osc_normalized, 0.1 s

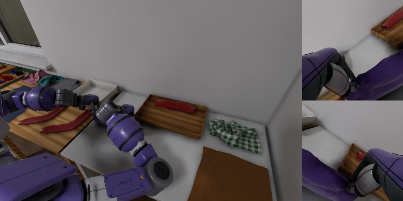R 551 -101 889, 16 0 -99, 99 -1 16, 0, tips 15 37 125, 17 50 125, 6 45 63, -10 43 56. L 552 99 890, 16 0 -99, -99 0 -16, 0, tips 16 -40 123, 17 -55 124, 7 -45 63, -10 -43 56. Base. Camera 71 -467 1468, 72 34 -61, 41 -91 -3

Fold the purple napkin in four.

[-0.034, 0.000, -0.031, -0.006, -0.002, 0.000, 0.99, 0.000, 0.000, 0.000, 0.000, 0.000, 0.000, 0.000, 0.000, 0.000, 0.000, 0.000, 0.000, -0.034, -0.002, -0.032, 0.000, 0.000, 0.000, 1.00, 0.000, 0.000, 0.000, 0.000, 0.000, 0.000, 0.000, 0.000, 0.000, 0.000, 0.000, 0.000, 0.000, 0.000, 0.000]
